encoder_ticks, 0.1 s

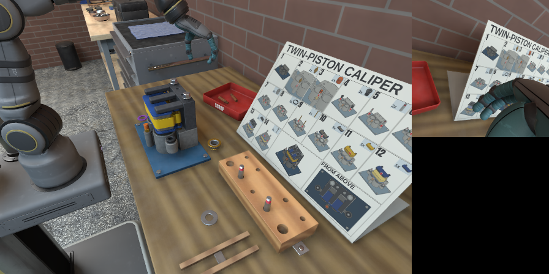R joints 22 3 24 86 -21 63 53, 515 -32 236, 6 15 -99, 73 -68 -6, 45, tips 13 11 105, 20 68 105, 5 68 105. Torso joints 455. Base. Camera 252 -620 457, 33 72 -62, 90 -44 -3
2301,2087,2320,3024,1806,2760,2648,45,13,11,105,20,68,105,5,68,105,455,0,0,2048

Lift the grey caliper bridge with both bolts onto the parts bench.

2254,1987,2355,3173,1696,2841,2844,44,13,11,105,20,68,105,6,67,105,455,0,0,2048
